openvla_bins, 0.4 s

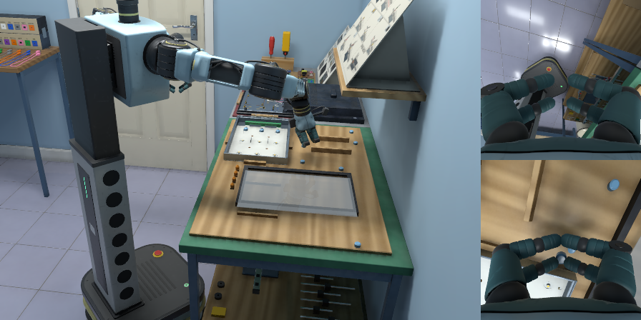R 248 -53 1605, 25 83 50, 18 47 -86, 0, tips 19 -6 108, 19 7 108, -19 12 109, -19 -11 109. L -275 -292 1939, -2 88 47, 99 -4 11, 15, tips 19 16 109, 19 -15 109, -19 -15 109, -19 16 109. Base. Camera 777, 2 -88 -47

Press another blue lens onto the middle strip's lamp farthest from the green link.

43 121 142 131 75 97 0 128 128 128 128 128 128 128 128 128 128 128 128 128 128 128 128 128 128 34 128 128 128 128 128 128 128 128 128 128 128 128 128 128 128
